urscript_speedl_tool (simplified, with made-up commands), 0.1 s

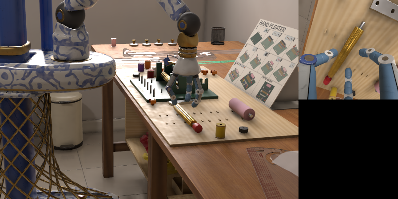R 128 473 1566, 0 100 1, 97 0 25, 56, tips 0 -36 146, 31 18 147, -32 18 147. Base. Camera 1338, 1 29 96, 100 -2 0

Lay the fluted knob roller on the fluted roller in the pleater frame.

speedl(in_tool([0.000, 0.000, 0.000, 0.00, 0.00, 0.00]), a=5)
rq_move(153)
set_thumb([0.000, 0.000, 0.000])
set_index([0.000, 0.000, 0.000])
set_middle([0.000, 0.000, 0.000])
set_base([0.000, 0.000, 0.00])
